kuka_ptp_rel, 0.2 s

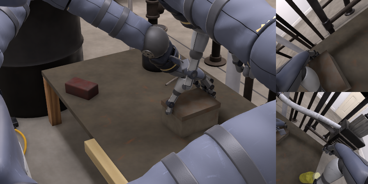R joints 115 11 -81 100 -102 98 -94, 493 52 308, 0 0 -100, 100 0 0, 96, tips 15 -12 123, 21 106 124, 4 106 125, -13 107 122, -28 104 102. L joints -60 133 35 94 70 -33 65, 636 329 59, 0 0 -100, -100 -7 0, 96, tips 16 22 117, 21 -116 118, 4 -116 120, -13 -116 116, -28 -105 101. Torso joints 13. Camera 46 -516 683, 40 77 -50, 88 -47 -2

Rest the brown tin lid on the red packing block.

L: PTP_REL {A1 1.65, A2 -0.23, A3 -0.08, A4 0.38, A5 2.05, A6 -0.85, A7 -1.79}
L: SET_thumb({thumb_x -0.1, thumb_y -2.2, thumb_z 0.4})
L: SET_index({index_x -0.7, index_y 1.0, index_z -0.1})
L: SET_middle({middle_x 0.0, middle_y 0.9, middle_z 0.1})
L: SET_ring({ring_x -0.1, ring_y 1.0, ring_z 0.4})
